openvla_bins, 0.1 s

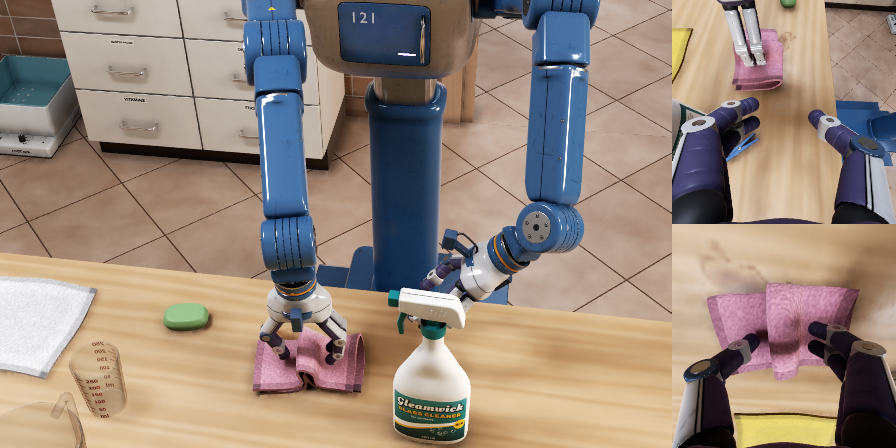R -44 193 1426, 8 71 70, 100 -3 -9, 54, tips 0 -36 146, 12 34 146, -12 35 146. L 133 116 1396, -66 47 59, 19 -65 73, 54, tips 0 36 145, 12 -35 147, -12 -35 147. Camera 1113, -5 -75 -66

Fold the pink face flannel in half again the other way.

128 128 128 128 128 128 98 128 132 128 128 124 128 128 124 128 128 128 128 128 128 128 110 128 128 128 128 128 128 128 128 128
